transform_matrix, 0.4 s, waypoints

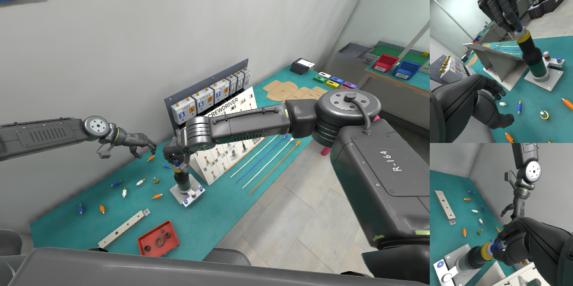R 398 156 236, 0 0 -100, 35 94 0, 9, tips 12 28 104, 20 51 105, 5 48 105, -9 36 47, -18 36 43. L 464 309 167, -4 -2 -100, -50 86 0, 37, tips 13 -14 104, 20 -64 105, 5 -64 105, -8 -34 56, -18 -33 49. Base. Head 4 52. Camera 129 8 701, 61 5 -79, 8 -100 0
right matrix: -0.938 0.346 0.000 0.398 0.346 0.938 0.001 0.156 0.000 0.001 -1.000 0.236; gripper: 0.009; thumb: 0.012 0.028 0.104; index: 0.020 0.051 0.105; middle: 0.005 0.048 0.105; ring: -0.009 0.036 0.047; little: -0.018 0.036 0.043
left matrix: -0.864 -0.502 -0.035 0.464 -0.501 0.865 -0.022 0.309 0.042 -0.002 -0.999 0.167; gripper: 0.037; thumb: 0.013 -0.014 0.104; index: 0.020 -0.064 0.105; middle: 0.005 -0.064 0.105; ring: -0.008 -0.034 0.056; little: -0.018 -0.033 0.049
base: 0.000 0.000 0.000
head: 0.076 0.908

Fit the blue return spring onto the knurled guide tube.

right matrix: -0.938 0.347 0.001 0.398 0.347 0.938 0.000 0.155 -0.001 0.001 -1.000 0.235; gripper: 0.000; thumb: 0.012 0.034 0.103; index: 0.020 0.047 0.104; middle: 0.005 0.046 0.104; ring: -0.009 0.036 0.046
left matrix: -0.864 -0.502 -0.032 0.451 -0.502 0.865 -0.018 0.306 0.036 0.000 -0.999 0.156; gripper: 0.033; thumb: 0.013 -0.017 0.104; index: 0.020 -0.062 0.105; middle: 0.005 -0.062 0.105; ring: -0.009 -0.034 0.055
